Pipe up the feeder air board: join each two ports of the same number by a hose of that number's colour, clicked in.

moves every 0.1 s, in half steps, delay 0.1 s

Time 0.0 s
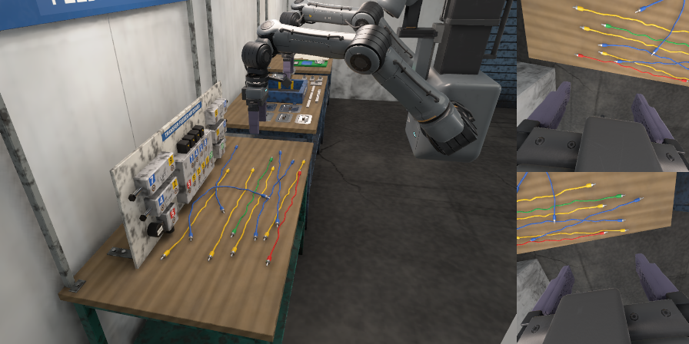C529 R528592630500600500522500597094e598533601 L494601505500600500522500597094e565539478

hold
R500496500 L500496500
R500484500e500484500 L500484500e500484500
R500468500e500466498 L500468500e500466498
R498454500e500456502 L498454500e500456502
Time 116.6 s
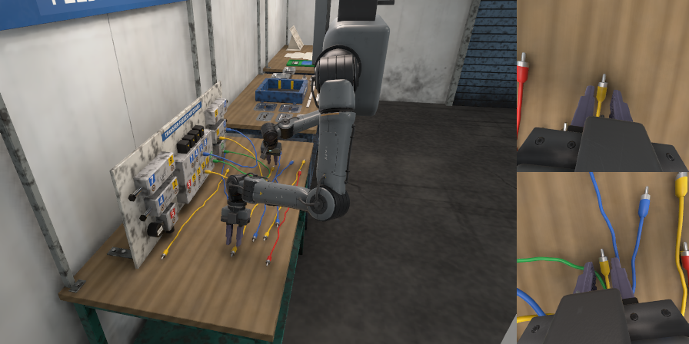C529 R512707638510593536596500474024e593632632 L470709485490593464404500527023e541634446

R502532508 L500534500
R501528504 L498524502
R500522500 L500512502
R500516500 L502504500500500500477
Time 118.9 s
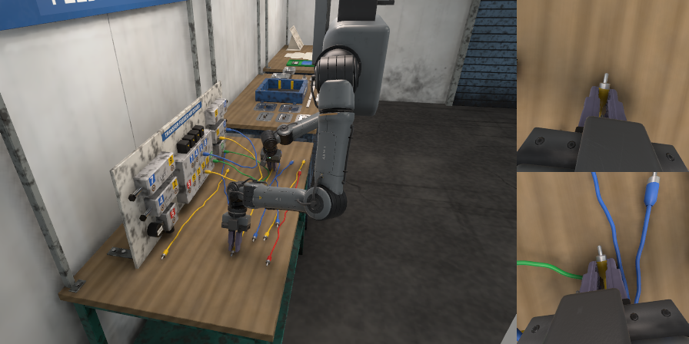C529 R512708634510593537597500474014e592632633 L472708485490593464404500527014e542634446

R528420488512496497500 L541424501500504500500
R536418486517488494500 L552422505500512500500
R540426487519480494500 L557426506502520500500e536476457
R535434490519474494500 L551436509502526502500e532474458
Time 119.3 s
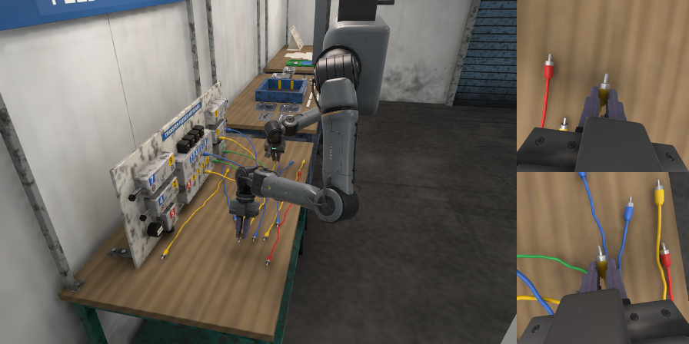C529 R519691631508587548598500483014e592624647 L483692486486593466406499535014e549630437

R527444492519470494500 L542446513502528502500
R518448496518468496500e482464549 L533452517502530502500
R510448500516466497500 L523452521502530502500
R503446503514466497500 L517450529504532501500
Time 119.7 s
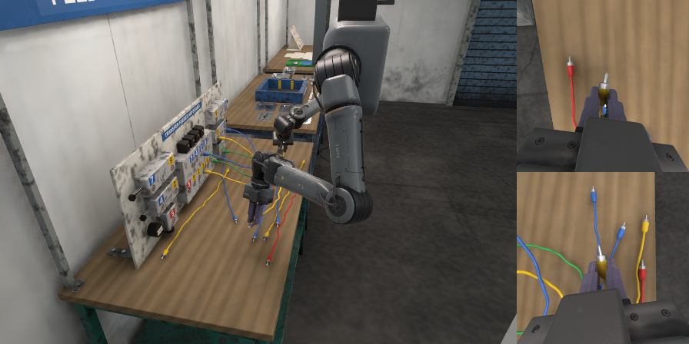C529 R524679630498580560600498507014e589615659 L490680490478593472417497555014e552625430

R493442508514466499500 L509446539504532501500
R484438510514466499500 L499446551502532502500
R478436511512466499500 L494446565503532503500
R470440513510468500500 L489450580505530503500
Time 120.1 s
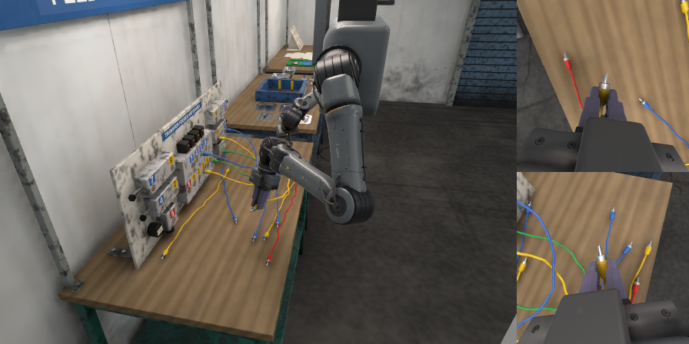C529 R521667632484574565596495529014e585608666 L491670499471594480431494572014e550627432

R466446512508468500500 L487456591504530501500
R463452510506470501500 L488464601502528502500
R465460510506472501500 L490474603502526502500
R467468507504474499500 L490482605504524501500
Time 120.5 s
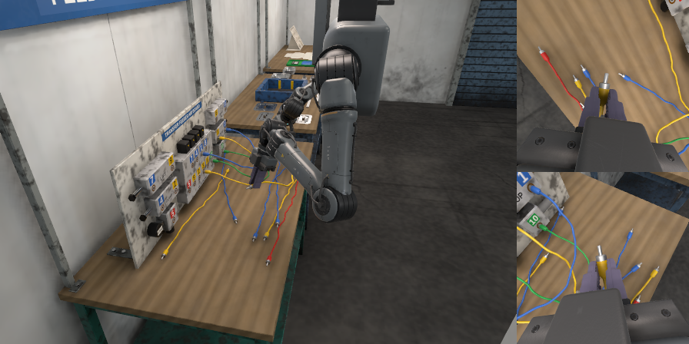C529 R514656634468571563586493551014e583601671 L489661519466593489448492585014e541635448

R466474503502476500500 L491488607504522501500
R464478504502478500500 L489492607502522502500
R462480504502478498500 L487494605502522502500
R460484503499476496500 L485498606504522501500
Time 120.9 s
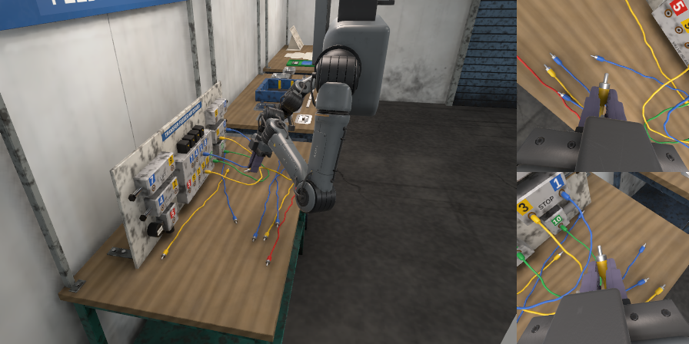C529 R505650635457570557574491567014e583597674 L486658546464593497466489593014e532639467

R456486504499476496500 L481500607504522501500
R450488505499476496500 L474502604504524501500
R446490504497474497500 L467504600504526501500
R443492500497474495500 L464506588502526502500
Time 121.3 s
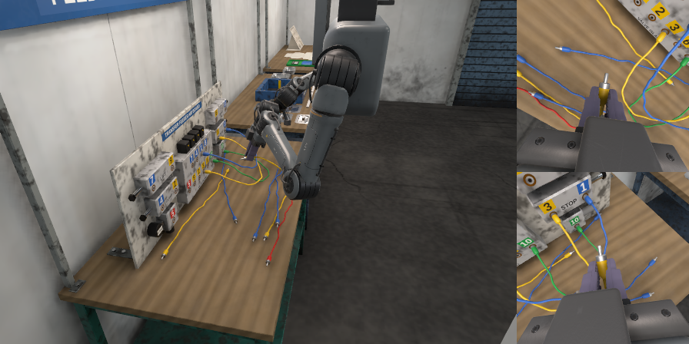C529 R496647636450572549562489578014e586597673 L481658566463593505481487597014e525638484

R441490503499474494500 L462508576502524502500
R446492506499476494500 L460510562504522501500
R453494508499480494500e530624358 L462512551504520501500
R457498510498482492500e500608351 L462514543502518502500
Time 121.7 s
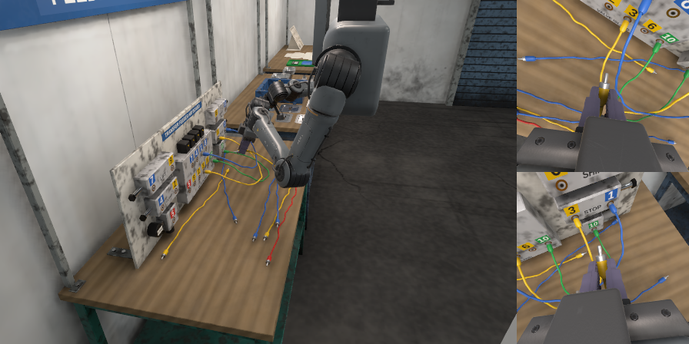C529 R483646637446576537544488589014e596622648 L472661583464592514500485599014e520635495

R455498510498482492500e469590351 L460514542502518502500
R447500510497480488500e432574351 L454526543502520502500
R437500510498478484500e397552369 L445540547504522501500
R434502508496482480500e383526417 L439556546504520501500
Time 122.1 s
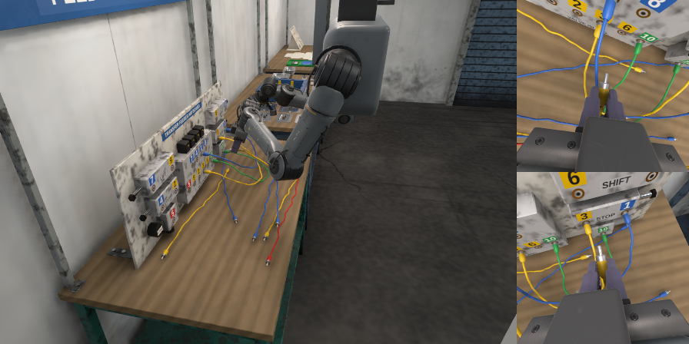C529 R474646639447580528531487594014e582639615 L464666592466592520514484598014e513631501

R441504509495490477500e389506471 L441572540502514502500
R448506507495496477500e402494503 L449580530
R455506510495500477500e416488519 L452580517502502500500
R463506508496502482500e434486517 L459568509
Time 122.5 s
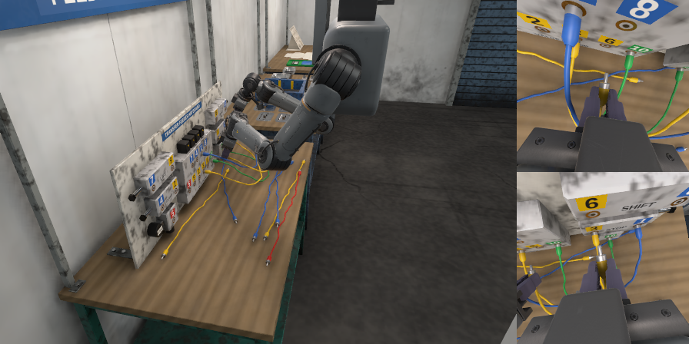C529 R461647642460589522522486596014e560639614 L452681600467591524522483596014e505625506

R470504505498502490500e456488512 L467548507
R482504502499500496500 L479526505
hold
hold
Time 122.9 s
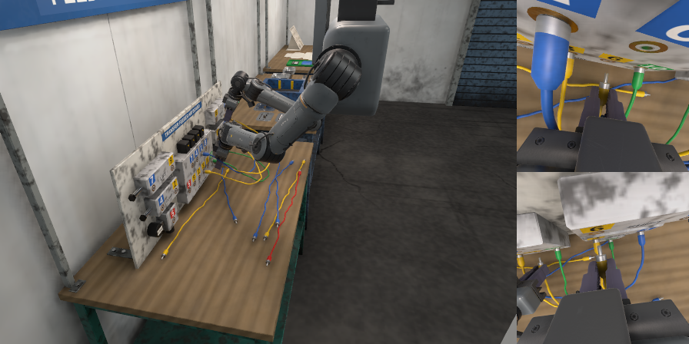C529 R455648643466592521522486596014e554637615 L446690602467591524522483596014e502622509

L498500498500500500500
R498498500
hold
hold
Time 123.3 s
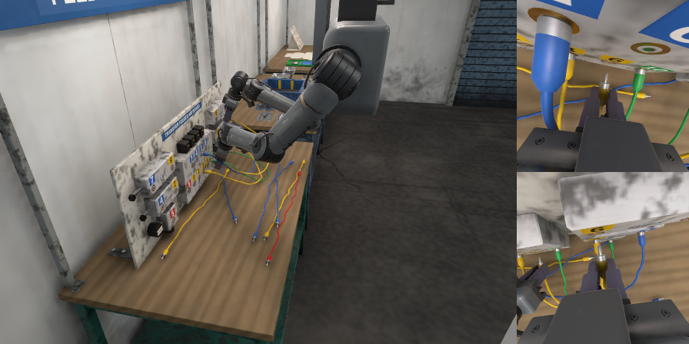C529 R455648643466592521522486596014e554637615 L446690601466591524522483596014e502622509

R500500500
hold
hold
hold
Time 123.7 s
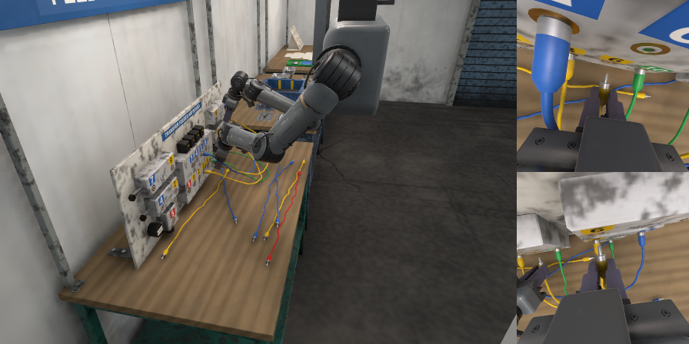C529 R455648643466592521522486596014e554637615 L446690601466591524522483596014e502622509

hold
hold
R492500502 L492504502
R484500503 L484504503
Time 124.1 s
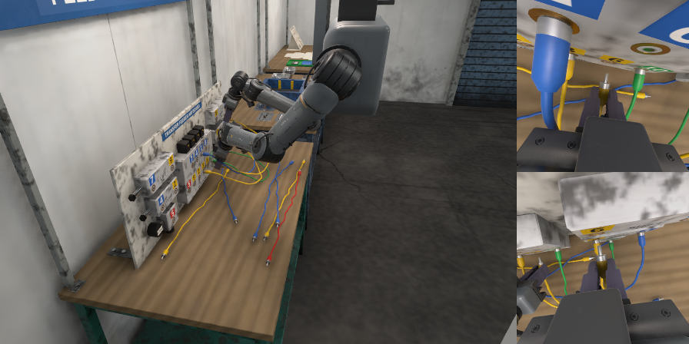C529 R454648643466592521522486596014e553637615 L445690602466591524522483596014e502621510

R480498504 L481502506
R484498503 L482500504
R484498503 L480498502
R482498504 L476496501
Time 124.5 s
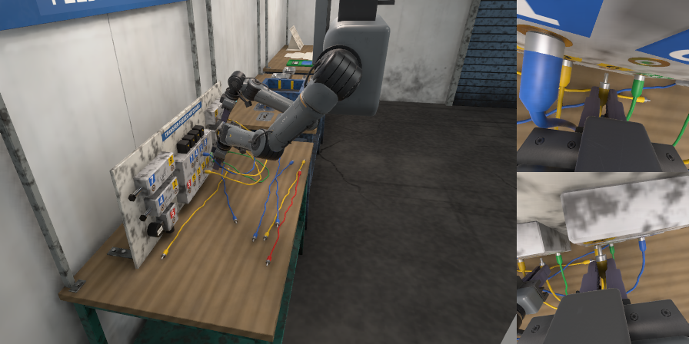C529 R451648644466592521522486596014e551636616 L443691603466591524521483596014e501620512

R480496502 L472492502
R478494503500500502500 L468490503500502500500
R477494505501500504500 L462486504
R472492504 L456484504500500502500
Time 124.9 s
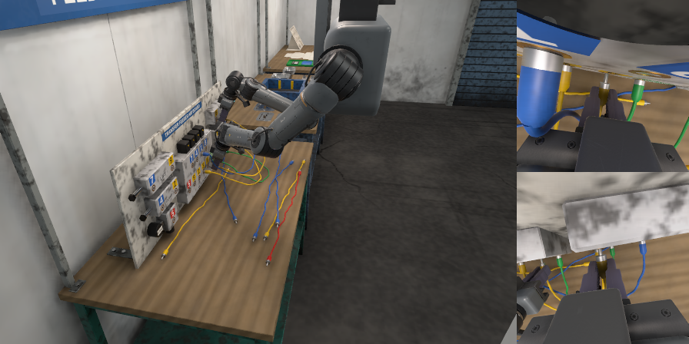C529 R450648644466592521522486596014e548635617 L442691603466591524521483596014e500618514

R468490505501498506500 L448482503
R466488505 L440480505503500505500
R462488506 L431478505
R459486507502500508500 L426476506504498507500
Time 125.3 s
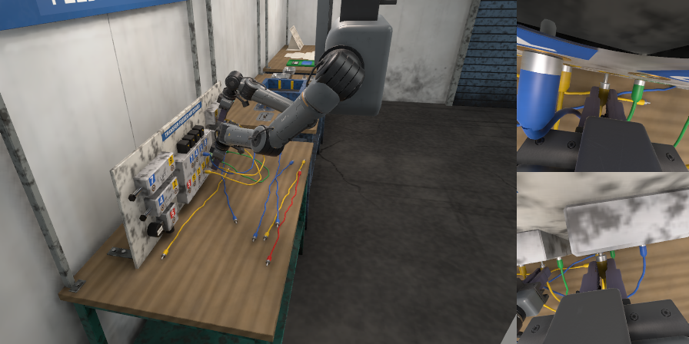C529 R449648644466592521522486596014e546634617 L442691603468592524521483596014e500617515

R459486507 L424476507
hold
hold
R475486506500500502500 L471486507500500502500
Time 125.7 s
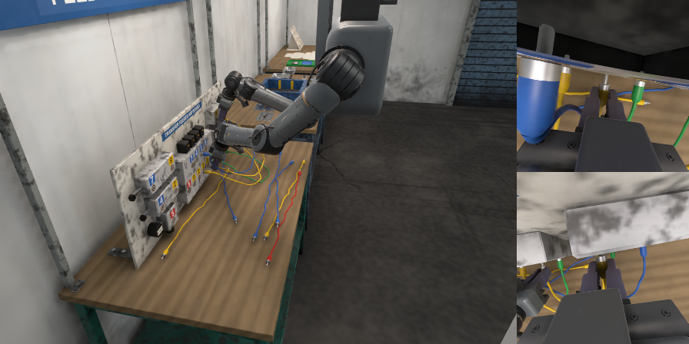C529 R449648644466592522523486596014e546634618 L442692603468592524521482596014e499616515

hold
R474488504 L470488505
hold
hold
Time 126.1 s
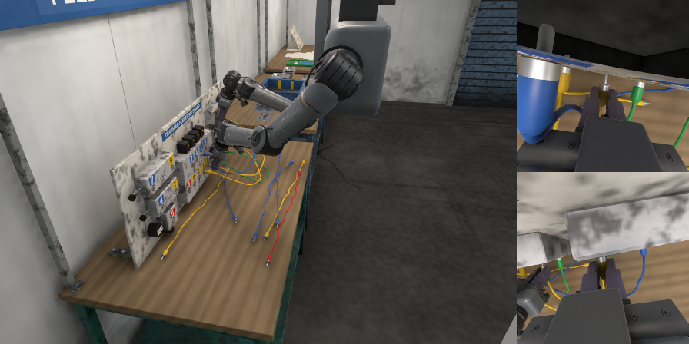C529 R448648644468592521523486596014e545634618 L442691603468592523520483596014e500617515

R464486506501496512500 L450480505503502505500
R459484507502496516500 L438476506504504507500
R464486506 L453478502501504506500
R474488504502498508500 L476482501501502504500
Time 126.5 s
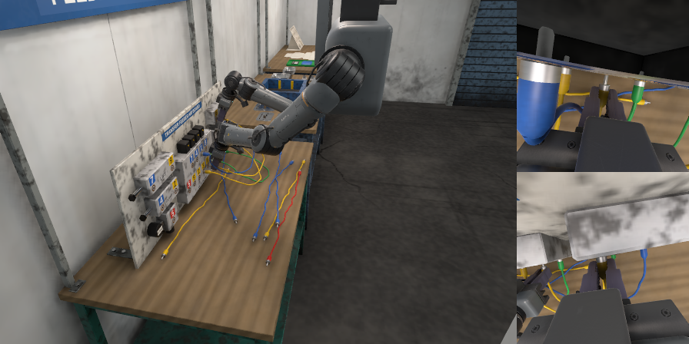C529 R448648644465591521522486597014e546634617 L441691603468592524523483596014e500617515

R482488502 L487484499
R486490501 L497488497
L499488496
L496490499
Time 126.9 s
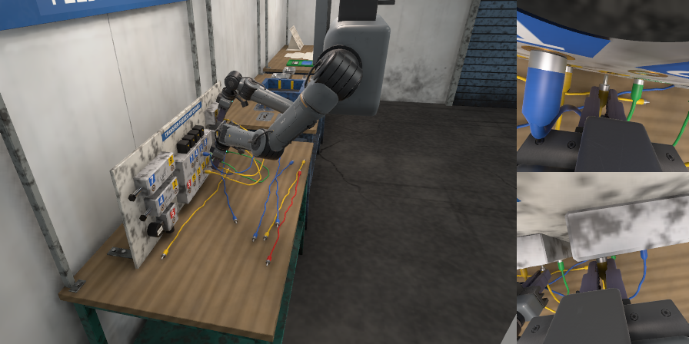C529 R448648644465591521522486597014e547635617 L443690602466591525523482596014e501620511

L491492498
R486490501
R486490501501500504500
L490494500
hold
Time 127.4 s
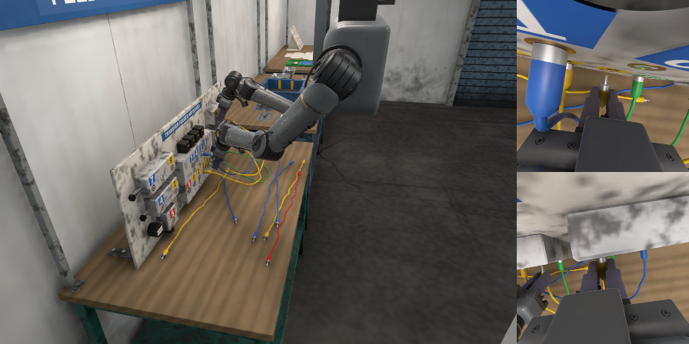C529 R448648644465591521522486596014e547635617 L443690602466591525523482596014e501620511

hold
R492490500
R500490498
R503490497
hold
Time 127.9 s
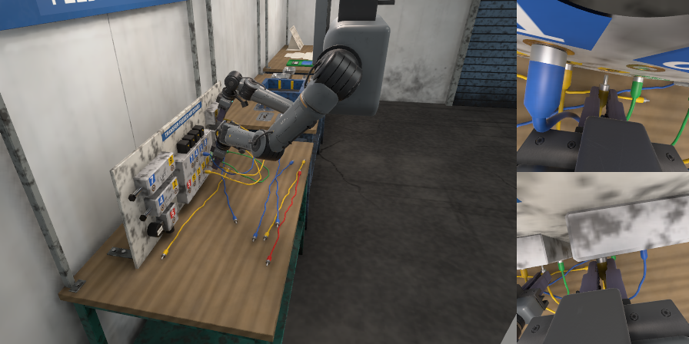C529 R448648644464591521522486596014e548635617 L443690602466591525523482596014e501620511

R503490497
hold
hold
R500490498
R496490499500500500512
